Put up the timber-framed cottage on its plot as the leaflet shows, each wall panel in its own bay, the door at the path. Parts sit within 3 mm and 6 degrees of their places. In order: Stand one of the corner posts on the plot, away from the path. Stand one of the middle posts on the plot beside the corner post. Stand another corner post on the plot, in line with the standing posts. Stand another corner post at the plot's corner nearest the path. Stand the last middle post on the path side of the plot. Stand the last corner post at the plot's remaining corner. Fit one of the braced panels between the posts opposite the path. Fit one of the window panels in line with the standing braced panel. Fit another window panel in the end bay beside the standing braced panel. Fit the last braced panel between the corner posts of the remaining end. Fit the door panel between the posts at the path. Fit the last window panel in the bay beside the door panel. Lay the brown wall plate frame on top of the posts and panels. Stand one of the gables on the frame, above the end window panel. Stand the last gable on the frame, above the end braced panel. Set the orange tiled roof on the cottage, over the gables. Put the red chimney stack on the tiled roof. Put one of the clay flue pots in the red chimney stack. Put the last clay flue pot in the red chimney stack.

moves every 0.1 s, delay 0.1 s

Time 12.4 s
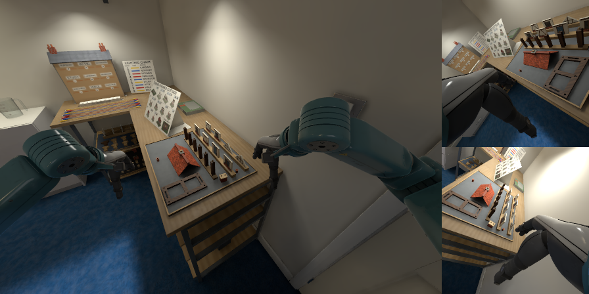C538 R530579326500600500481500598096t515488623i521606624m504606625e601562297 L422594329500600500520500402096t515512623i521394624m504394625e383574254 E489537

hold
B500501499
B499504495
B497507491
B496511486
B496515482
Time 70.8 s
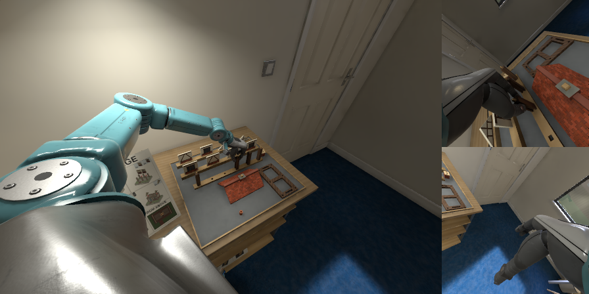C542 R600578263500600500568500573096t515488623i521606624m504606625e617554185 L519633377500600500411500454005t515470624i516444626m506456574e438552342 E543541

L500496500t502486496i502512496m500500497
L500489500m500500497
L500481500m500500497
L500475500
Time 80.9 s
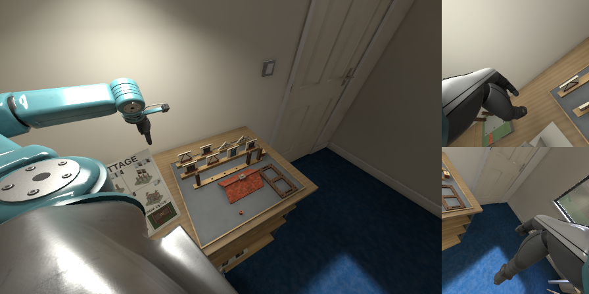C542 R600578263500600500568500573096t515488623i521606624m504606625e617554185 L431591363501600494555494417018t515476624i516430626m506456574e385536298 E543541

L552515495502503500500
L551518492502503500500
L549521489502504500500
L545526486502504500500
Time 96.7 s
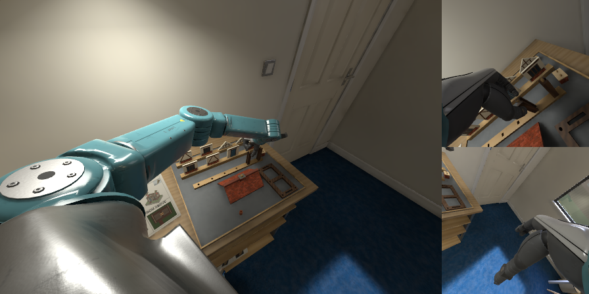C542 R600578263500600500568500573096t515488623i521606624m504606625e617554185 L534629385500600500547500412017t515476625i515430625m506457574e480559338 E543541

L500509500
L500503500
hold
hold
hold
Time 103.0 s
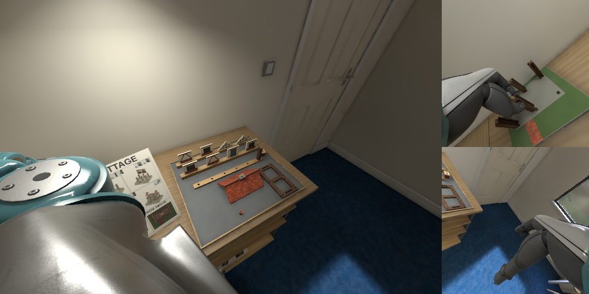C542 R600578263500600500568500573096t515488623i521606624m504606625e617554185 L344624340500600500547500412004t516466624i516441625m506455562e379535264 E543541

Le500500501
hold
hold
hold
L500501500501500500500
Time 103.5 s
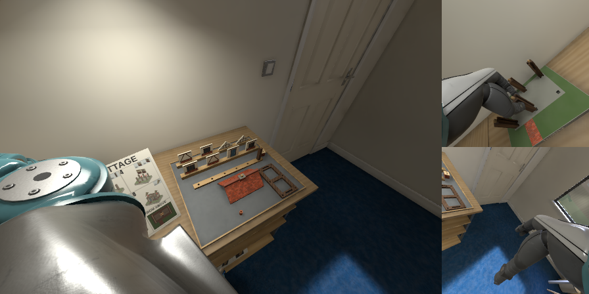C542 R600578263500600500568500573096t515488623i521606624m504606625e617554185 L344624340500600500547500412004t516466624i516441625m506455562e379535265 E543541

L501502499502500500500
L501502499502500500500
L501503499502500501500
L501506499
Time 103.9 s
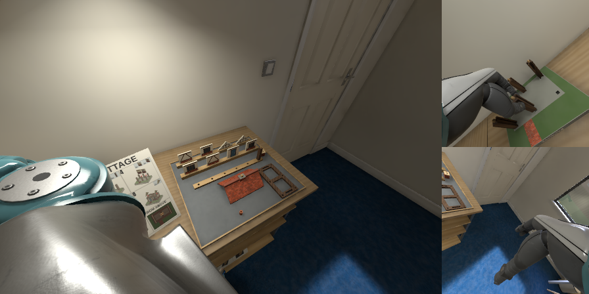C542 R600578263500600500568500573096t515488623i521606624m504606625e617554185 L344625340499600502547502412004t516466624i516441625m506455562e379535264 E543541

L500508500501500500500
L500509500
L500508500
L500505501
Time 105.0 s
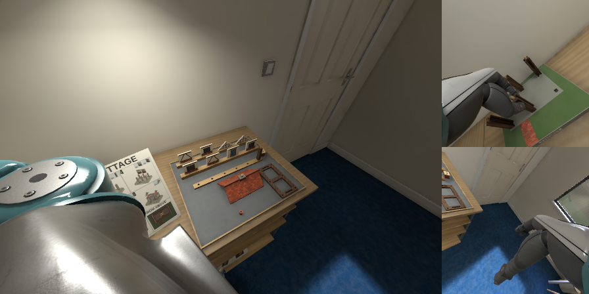C542 R600578263500600500568500573096t515488623i521606624m504606625e617554185 L344629340499600503547503412004t516467624i516441625m506455562e379538265 E543541

Lt500501500i500498500
Lt500501499i500498500
Lt500502500i500497500
Lt500507500i500493500m500501504
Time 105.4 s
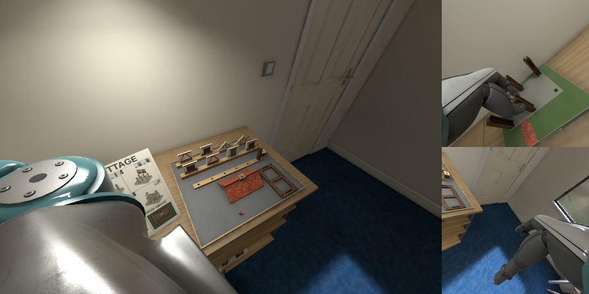C542 R600578263500600500568500573096t515488623i521606624m504606625e617554185 L344629340499600503547503412007t516469624i516438625m506455562e379538265 E543541

hold
Lm500501508
Lm500500506
L500495500m500500506
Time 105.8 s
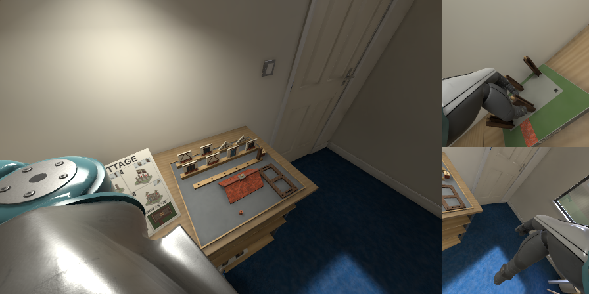C542 R600578263500600500568500573096t515488623i521606624m504606625e617554185 L344629340499600503547503412016t515475624i516432625m506456568e379538265 E543541

L500486500m500501503
L500477499m500500502
L500471499m500500502
L508472506500503500500e504472504
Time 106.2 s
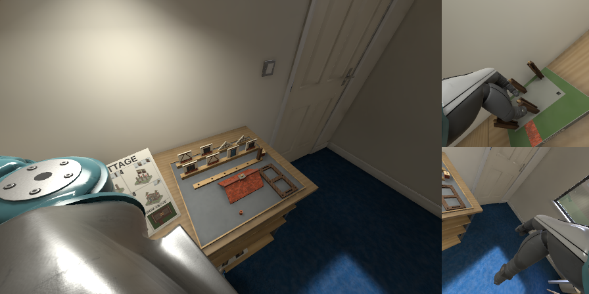C542 R600578263500600500568500573096t515488623i521606624m504606625e617554185 L344622340499600503547504412016t515475624i516431625m506457573e379534264 E543541

L523478518499509501500
L536485527498513501500
L543490531498514501500
L546493530498515502500
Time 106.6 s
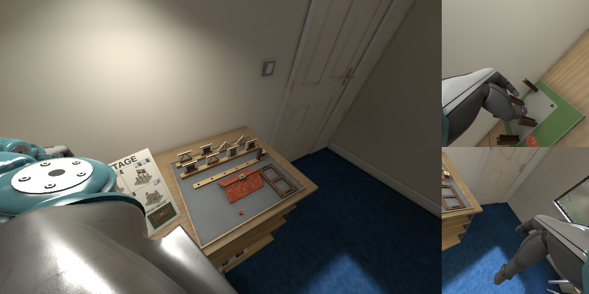C542 R600578263500600500568500573096t515488623i521606624m504606625e617554185 L355613348498600502535502406017t515476624i516431625m506457574e381524267 E543541

L549495529499515502500
L550496528499515502500
L550496527499514502500e500505517
L551497525499513502500e500508517
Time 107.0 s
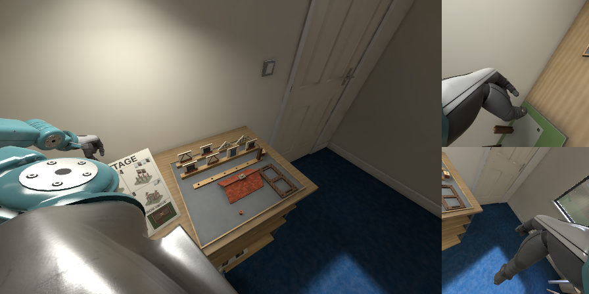C542 R600578263500600500568500573096t515488623i521606624m504606625e617554185 L376611360495600500513501401017t515476624i516431625m506457574e382521276 E543541

L552497524499513502500e501508519
L552498522499513502500
L553498521499513502500
L554499519500512501500
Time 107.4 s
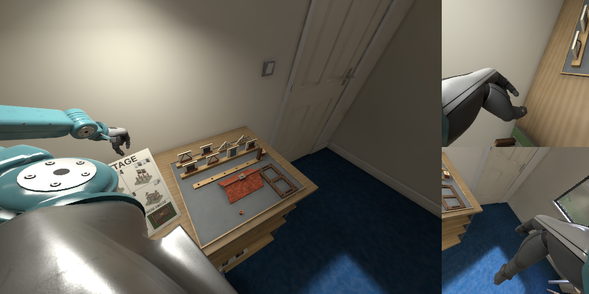C542 R600578263500600500568500573096t515488623i521606624m504606625e617554185 L398610370491600500494499400017t515476624i516431625m506457574e382525284 E543541

L554499517500512502500
L554499516500512502500
L555500514500511502500
L555500513500510502500e511517530
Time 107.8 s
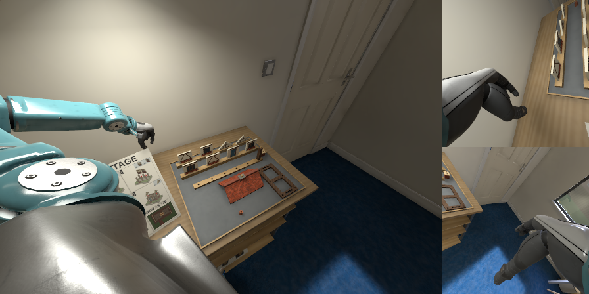C542 R600578263500600500568500573096t515488623i521606624m504606625e617554185 L421610377488599501476499403017t515476624i516431625m506457574e385528296 E543541

L555499512501511502500
L555499511501511502500
L555501510500510502500
L556501510501510501500
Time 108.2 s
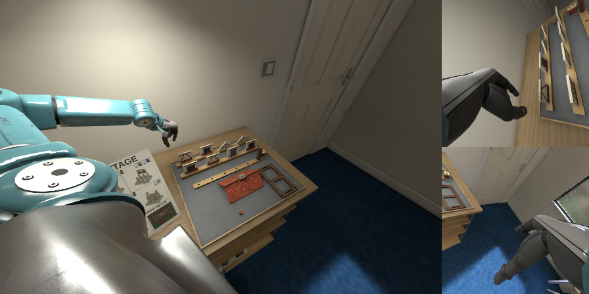C542 R600578263500600500568500573096t515488623i521606624m504606625e617554185 L445610382486599504462498408017t515476624i516431625m506457574e391535309 E543541

L556501509501510501500
L556501507501510502500
L556501506501510502500
L556502506501510501500
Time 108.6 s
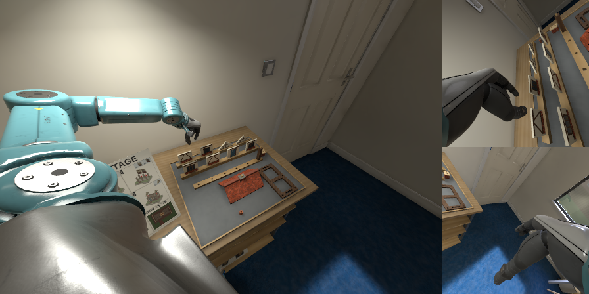C542 R600578263500600500568500573096t515488623i521606624m504606625e617554185 L469610386484598507448498414017t515476624i516431625m506457574e402542323 E543541

L556502506501510501500
L556502505502510501500
L556502504502510501500
L556503504502510501500e542510519
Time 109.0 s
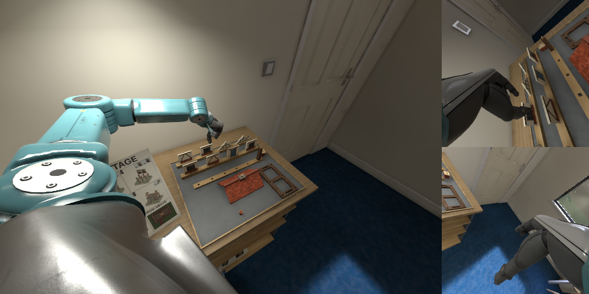C542 R600578263500600500568500573096t515488623i521606624m504606625e617554185 L493611388483598511436498423017t515476624i516431625m506457574e417549334 E543541

L556503504502510501500e543508516
L556504504502511501500e545508513
L556505503502511500500
L556505503502511500500
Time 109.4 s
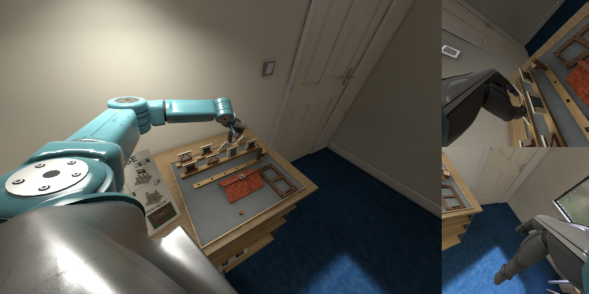C542 R600578263500600500568500573096t515488623i521606624m504606625e617554185 L517613390483597516425498434017t515476624i516431625m506457574e436554341 E543541

L556506503502511500500
L555509503502512500500
L553512504502512500500
L541515503502509500500
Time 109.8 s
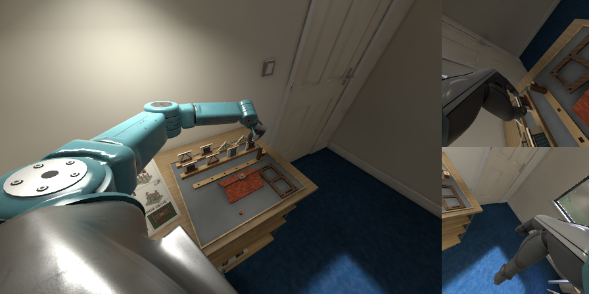C542 R600578263500600500568500573096t515488623i521606624m504606625e617554185 L541616392486597520415499447017t515476624i516431625m506457574e457557343 E543541

L523518502501505499500
L508516501501502499500
hold
hold
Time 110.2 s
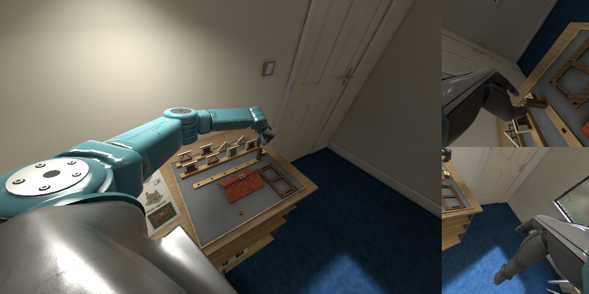C542 R600578263500600500568500573096t515488623i521606624m504606625e617554185 L550622393488597523412500453017t515476624i516431625m506457574e470561340 E543541

hold
L500501500
hold
hold
hold
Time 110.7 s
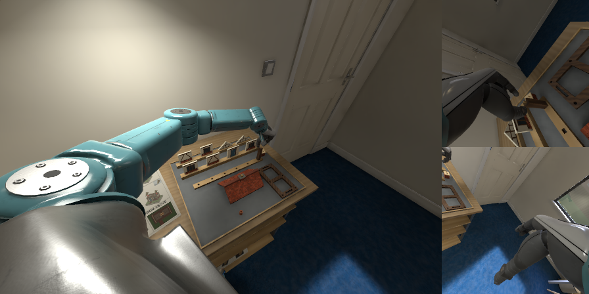C542 R600578263500600500568500573096t515488623i521606624m504606625e617554185 L550622393488597523412500453017t515476624i516431625m506457574e470561340 E543541

L500506501
L500512503
L500517503
L500518502
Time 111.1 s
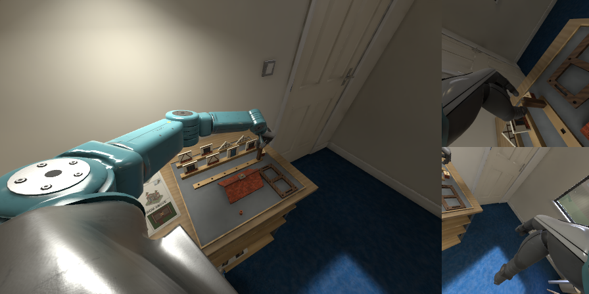C542 R600578263500600500568500573096t515488623i521606624m504606625e617554185 L550626393488597523412500453017t515476624i516431625m506457574e471563340 E543541

L500518501
L500515500
L500508500
hold
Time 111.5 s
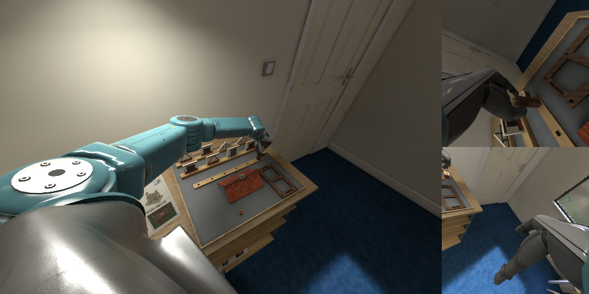C542 R600578263500600500568500573096t515488623i521606624m504606625e617554185 L550632394488597523412500453017t515476624i516431625m506457574e473566338 E543541

hold
Lt500498500i500502500
Lt500496500i500504500
hold
Lt499496500i499504500
Lt500497500i500504500
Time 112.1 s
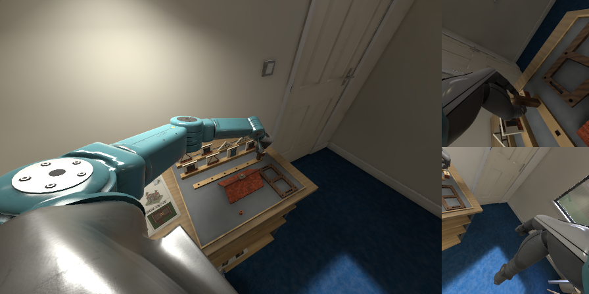C542 R600578263500600500568500573096t515488623i521606624m504606625e617554185 L550633394488597523412500453012t516473624i516434625m506457574e473566338 E543541

Lt500497500i500505500
Lt500497500i500505500
Lt500497500i500505500
Lt500497500i501505500
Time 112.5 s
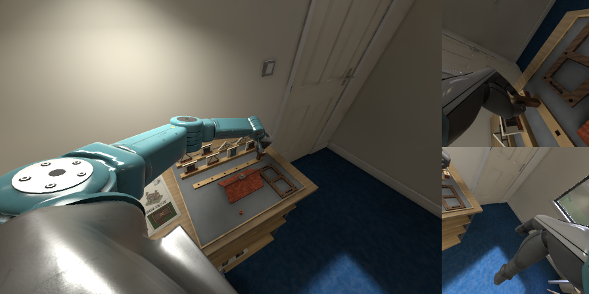C542 R600578263500600500568500573096t515488623i521606624m504606625e617554185 L550633394488597523412500453006t515469624i516439626m506457574e473566338 E543541

Lt500499500i501503499
Lt500494498i501507497m500500498
Lt501488496i502511495m500500497
L500499500t501487496i501511496
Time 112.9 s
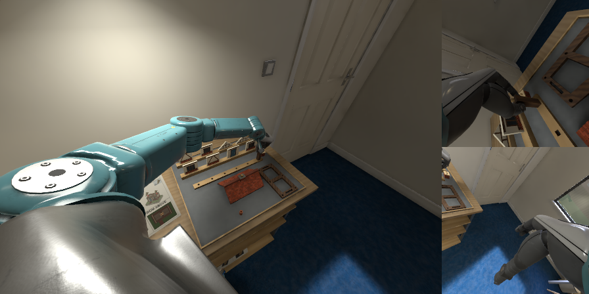C542 R600578263500600500568500573096t515488623i521606624m504606625e617554185 L550633394488597523412500453005t515469624i516442625m506456574e473566338 E543541

L500493500m500500497e499493503
L500485500m500500497
L500477500m500500497
L499473499i502511496m500500497
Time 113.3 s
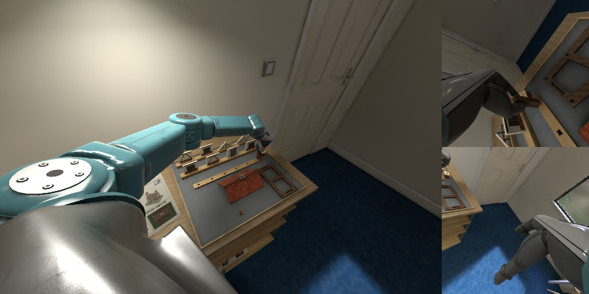C542 R600578263500600500568500573096t515488623i521606624m504606625e617554185 L550630394488597523412500453003t515467624i516442625m507456570e472564339 E543541

L490468499
L479468498499499500500m500500497
L465471497499498500500
L455476495500497501500m500500497
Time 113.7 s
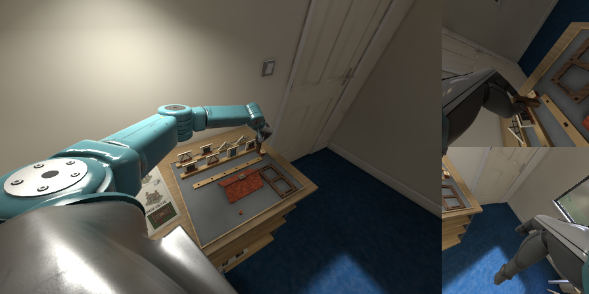C542 R600578263500600500568500573096t515488623i521606624m504606625e617554185 L545617393488597523412500453003t515467624i516442625m507456567e464558342 E543541

L449481495500496501500
L447485494499496500500
L446489494499496500500t502488496m500499498e450487494
L446490494499495501500
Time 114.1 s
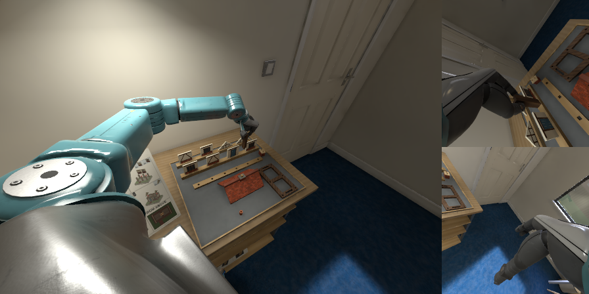C542 R600578263500600500568500573096t515488623i521606624m504606625e617554185 L525608391487597522414500448003t515467624i516442625m507456564e443554343 E543541

L446492494499494501500
L446493493499493500500
L446494493499493500500
L446495493499492500500
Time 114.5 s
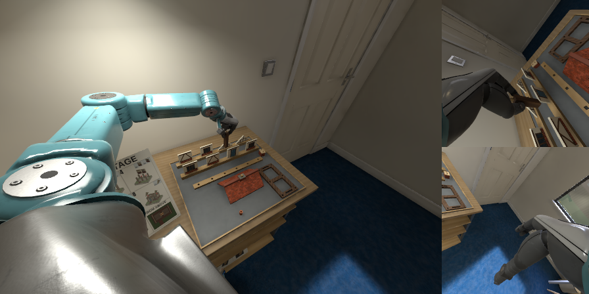C542 R600578263500600500568500573096t515488623i521606624m504606625e617554185 L502604388485597521419500441003t516467624i516442625m507455563e422549337 E543541

L446496493500492501500
L446496492500491501500
L446497491499490500500
L446498491499490500500
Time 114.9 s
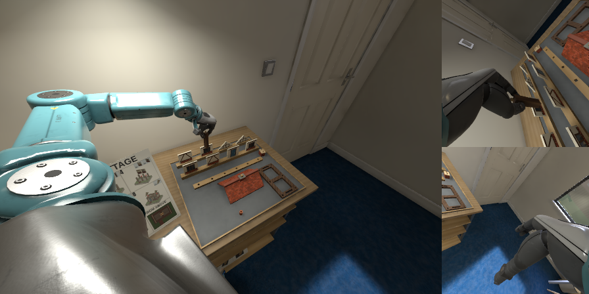C542 R600578263500600500568500573096t515488623i521606624m504606625e617554185 L478602385482596519427500432003t516467624i516442625m507455563e405543326 E543541

L447499491500489501500
L447499491500488501500e475488468
L447500490500488500500e477490466
L447500489500487500500
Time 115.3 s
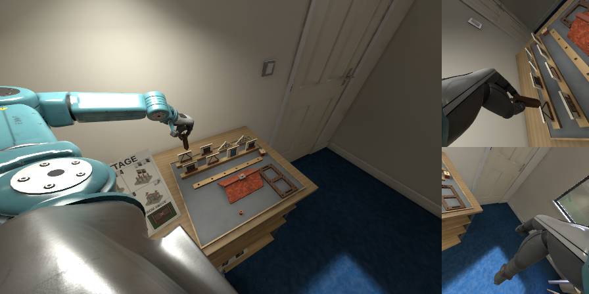C542 R600578263500600500568500573096t515488623i521606624m504606625e617554185 L455602381479596516439499421003t516467624i516442625m507455563e393537313 E543541

L447501488499486500500
L447501488499485500500
L447502488500485500500
L447503487500484501500e490494470
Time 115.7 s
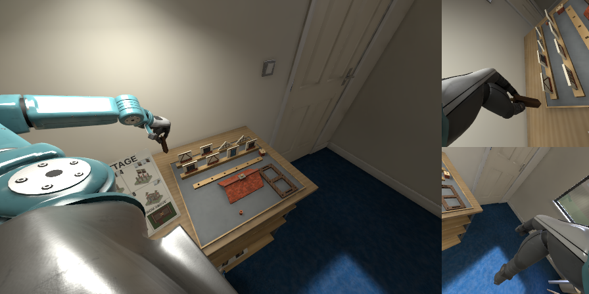C542 R600578263500600500568500573096t515488623i521606624m504606625e617554185 L432602376477597511456499410003t516467624i516442625m507455563e385532298 E543541

L448504485500483501500e491496470
L448505485500483500500e493497472
L449505484500482500500e495497474
L449506483500481501500e496498476
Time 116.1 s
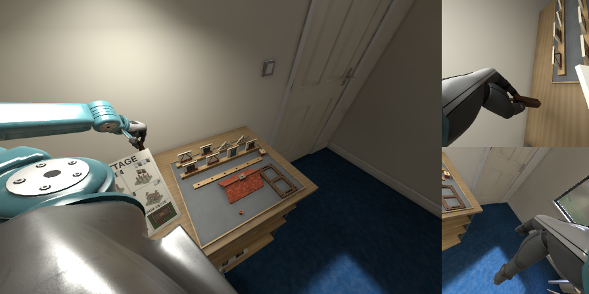C542 R600578263500600500568500573096t515488623i521606624m504606625e617554185 L410603369475597505479500402003t516467624i516442625m507455563e382530285 E543541

L451507483500481501500e497499479
L452508483500481500500e497502480
L454510482500481500500e498504483
L456511482500481501500e498505486
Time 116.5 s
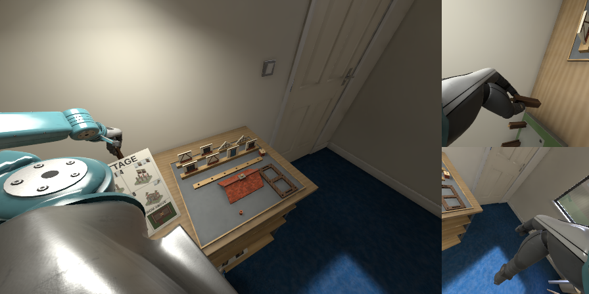C542 R600578263500600500568500573096t515488623i521606624m504606625e617554185 L389606362474597498507500400003t516467624i516442625m507455563e380529276 E543541

L458513482500482501500e498508488
L459516482500482500500
L463523483500483500500
L470528486500485501500
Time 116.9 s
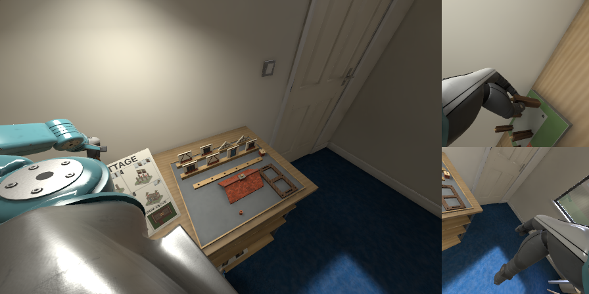C542 R600578263500600500568500573096t515488623i521606624m504606625e617554185 L370612354476597491534500406003t516467624i516442625m507455563e379533271 E543541

L483526492500491501500
L494521497
L500512500
hold
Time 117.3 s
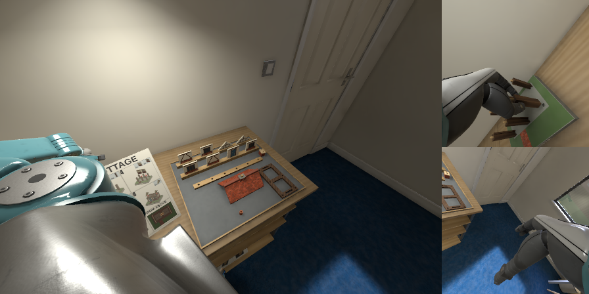C542 R600578263500600500568500573096t515488623i521606624m504606625e617554185 L362623350477596488547500412003t516467624i516442625m507455563e379539271 E543541

hold
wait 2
L500500499500502500500
L500501499500503500500
L500502499501504500500
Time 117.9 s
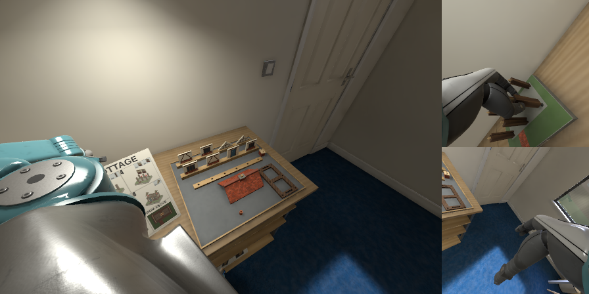C542 R600578263500600500568500573096t515488623i521606624m504606625e617554185 L362624350476596488546500411003t516467624i516442625m507455563e379539271 E543541

L500502499501504500500
L500501499501505500500
L500502499501505500500
L500504499
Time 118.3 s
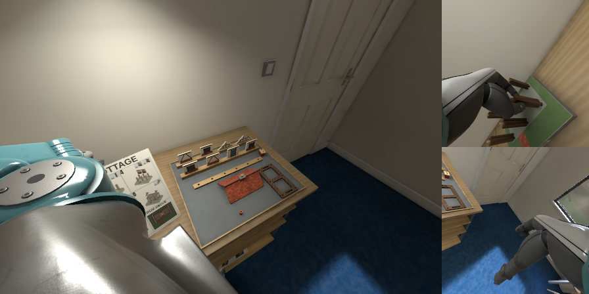C542 R600578263500600500568500573096t515488623i521606624m504606625e617554185 L362625349476597491540501409003t516467624i516442625m507455563e379539270 E543541

L500506500
L500507500
L500507500
L500507500
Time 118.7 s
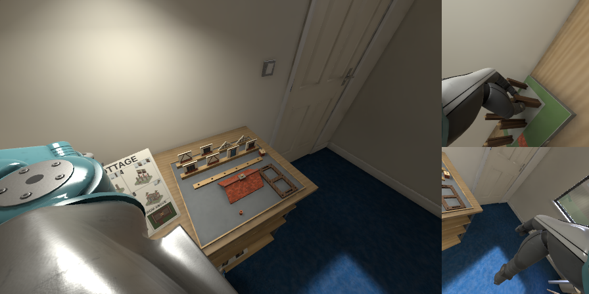C542 R600578263500600500568500573096t515488623i521606624m504606625e617554185 L362627349475597492538502408003t516467624i516442625m507455563e379540270 E543541

L500506500
L500504500
hold
L500501500
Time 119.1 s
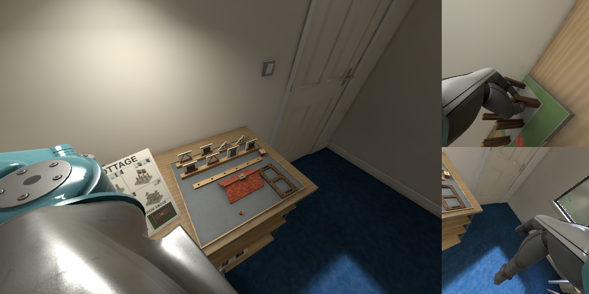C542 R600578263500600500568500573096t515488623i521606624m504606625e617554185 L362629349475597492538502408003t516467624i516442625m507455563e379542270 E543541

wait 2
Lt501494499i500505499
Lt500499500i500501500
Lt500501500i500499500
Lt500502500i500499500
Lt500502500i500498500
Lt500503500i500497500
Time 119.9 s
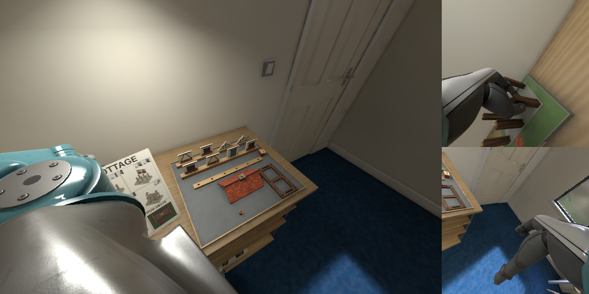C542 R600578263500600500568500573096t515488623i521606624m504606625e617554185 L362629349475597492538502408007t515469624i516440625m507455563e379542270 E543541

Lt500507500i500491500m500501504
Lt500506500
Lt500504500i499494500m500501508
Lm500501507
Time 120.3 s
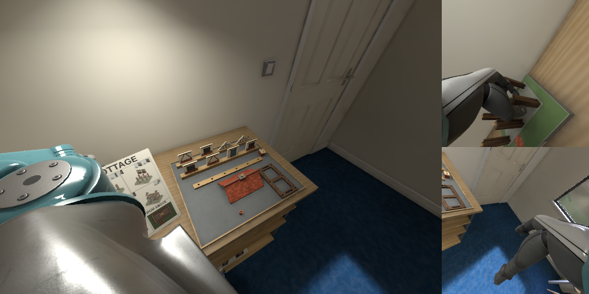C542 R600578263500600500568500573096t515488623i521606624m504606625e617554185 L362630349475597492538502408016t515475624i516432625m507456566e379542270 E543541

L500497500m499500506
L500492500m499500503
L500485500m500500502
L500478500m500500502
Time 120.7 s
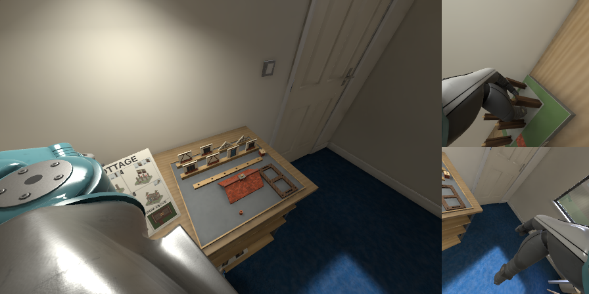C542 R600578263500600500568500573096t515488623i521606624m504606625e617554185 L362627349475597492538502408017t515476624i515431625m506457573e379541270 E543541

L500476500e501486494
L500481500
L500489500
hold
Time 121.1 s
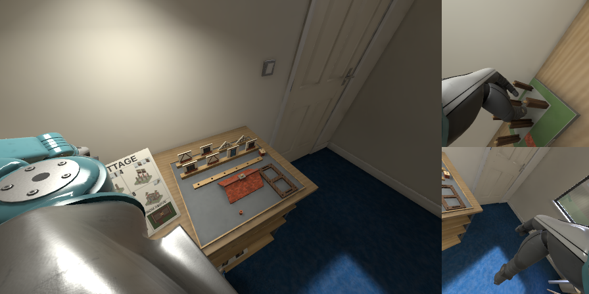C542 R600577263500600500568500573096t515488623i521606624m504606625e617554185 L362618349475597492538502408017t515476624i515431625m506457574e379535268 E543541

hold
L500500500
hold
Lt500501501i500498501
Lt500509502i501489502m499499509
Lt500521502i501479502m498487534
Lt500530500i504470499m498456549
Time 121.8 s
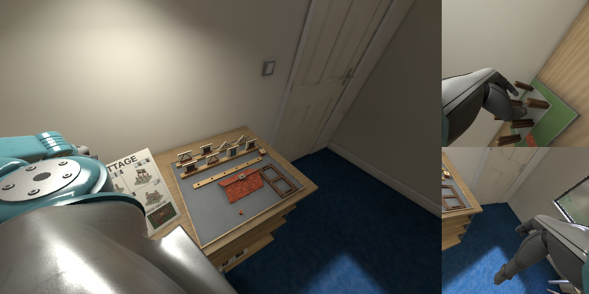C542 R600577263500600500568500573096t515488623i521606624m504606625e617554185 L362618349475597492538502408020t515478625i515428626m506457576e379534268 E543541

Lt500528497i504476497m499442540
Li505484497m500455519
Lt500508498m500475502
Lm500488499
